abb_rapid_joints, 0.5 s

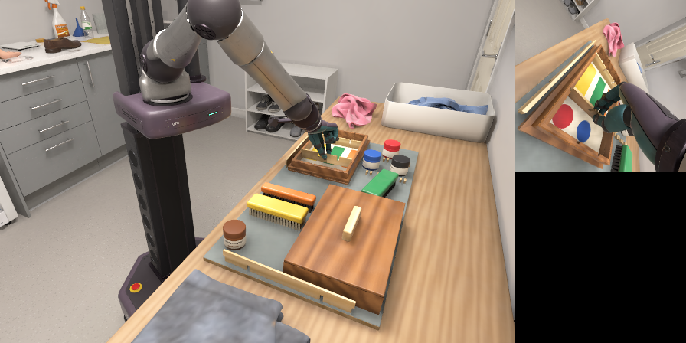R joints 5 65 50 113 -129 1 23, 364 361 858, 29 20 -93, -42 91 7, 0, tips 15 39 124, 24 54 126, 7 54 125, -10 43 56, -22 42 51. Torso joints 730. Base. Camera 963 -409 1359, -66 55 -51, 64 77 0
MoveAbsJ [5.5,64.9,50.4,112.9,-128.7,1.1,23.3], vmax, fine, tool0;
g_MoveTo 0.2;
Set_thumb [15.3,38.7,124.2];
Set_index [24.0,54.1,125.5];
Set_middle [6.9,53.8,125.2];
Set_ring [-10.1,43.0,55.8];
Set_little [-22.0,42.1,50.7];
Set_torso [730.2];
Set_base [0.0,0.0,0.0];

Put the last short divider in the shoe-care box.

MoveAbsJ [3.3,65.1,49.0,112.2,-128.3,2.4,23.2], vmax, fine, tool0;
g_MoveTo 0.0;
Set_thumb [17.0,52.5,119.3];
Set_index [22.5,47.8,123.2];
Set_middle [6.0,46.1,121.3];
Set_ring [-10.4,42.5,55.9];
Set_little [-21.6,42.1,50.7];
Set_base [0.0,-0.1,0.0];
